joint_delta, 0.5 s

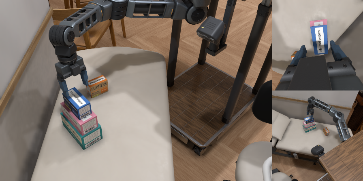R joints 31 101 -90 55 106 -92 -65, 1005 -22 267, 0 15 -99, 100 1 1, 82. Torso joints 66. Camera 1399 722 1004, -51 -52 -68, -72 69 1

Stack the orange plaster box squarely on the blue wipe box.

R603504523651491482332500 T501
